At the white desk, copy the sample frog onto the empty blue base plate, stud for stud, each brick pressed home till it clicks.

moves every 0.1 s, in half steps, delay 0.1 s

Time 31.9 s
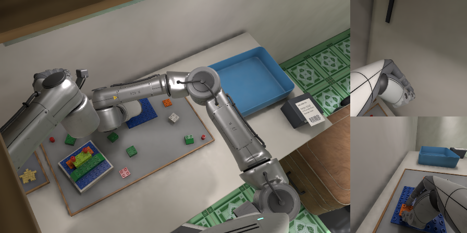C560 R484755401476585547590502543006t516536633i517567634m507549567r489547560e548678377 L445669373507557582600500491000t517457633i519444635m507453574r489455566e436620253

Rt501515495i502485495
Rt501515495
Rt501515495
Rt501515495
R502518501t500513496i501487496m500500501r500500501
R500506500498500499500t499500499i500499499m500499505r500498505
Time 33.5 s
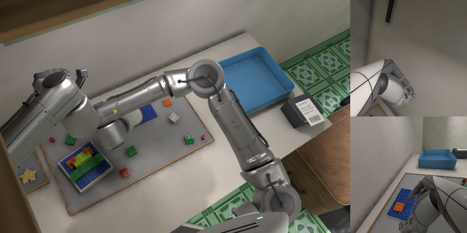C560 R483742384463578552584504554036t513515634i516587636m507547580r489543571e547665373 L445669373507557582600500491000t517457633i519444635m507453574r489455566e436620253

R496510403517476511500e448486457
R495520411516478511500e442488449
R496524428512484508500e445500452
R499524448507490506500e458510465
R501520469503494503500e472506475
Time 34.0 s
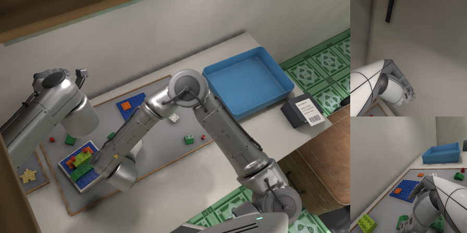C560 R481746362447565554572502569036t513515634i516587636m507547580r489543571e533660361 L444669373507557582600500491000t517457633i519444635m507453574r489455566e436620253

hold
R503502497
hold
hold
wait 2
R506500502
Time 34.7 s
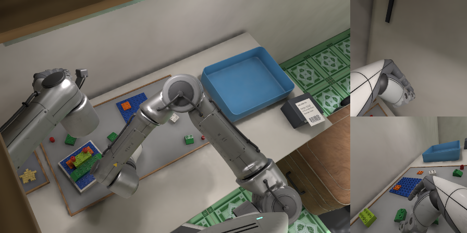C560 R481748359445565553571502571036t513515634i516587636m507547580r489543571e530660358 L444669373507557582600500491000t517457633i519444635m507453574r489455566e436620253

hold
hold
hold
R493508508i500497500
R482520518502500501500t501504500i501495500
